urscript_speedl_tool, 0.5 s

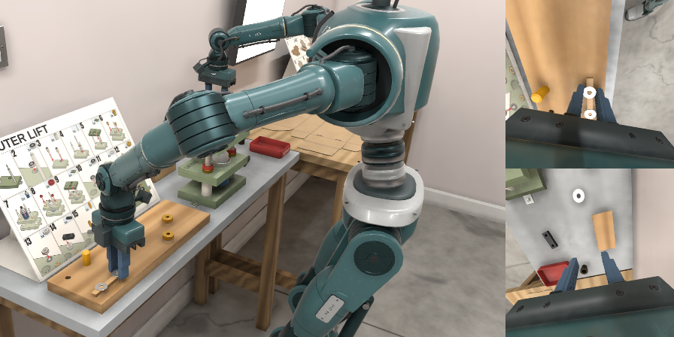R -79 548 1629, 0 100 1, -90 -1 44, 42. L -227 668 897, -2 100 0, 77 1 -64, 22. Base. Camera 687, 3 43 90, 100 -7 0

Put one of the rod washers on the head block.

speedl(in_tool([0.000, 0.000, 0.000, 0.00, 0.00, 0.00]), a=5) # right
rq_move(157) # right
speedl(in_tool([0.079, -0.021, -0.092, -0.02, 0.00, 0.22]), a=5) # left
rq_move(255) # left
set_base([0.000, 0.000, 0.000])
